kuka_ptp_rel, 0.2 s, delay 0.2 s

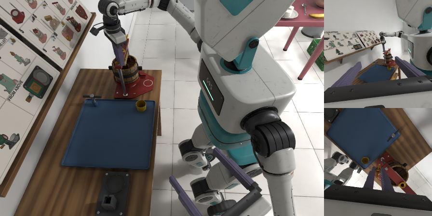R joints 126 62 -111 96 -72 100 11, 442 -361 278, 0 1 -100, 37 -93 -1, 20. L joints -4 45 58 124 -42 89 -32, 290 280 416, 35 -93 -7, -94 -35 -3, 128. Torso joints 305. Base. Camera 410 475 918, -12 -62 -78, -98 22 -2

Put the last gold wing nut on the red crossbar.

R: PTP_REL {A1 -0.17, A2 0.44, A3 -0.02, A4 -0.22, A5 -0.36, A6 0.01, A7 -0.62}
R: GRIP(0.2)
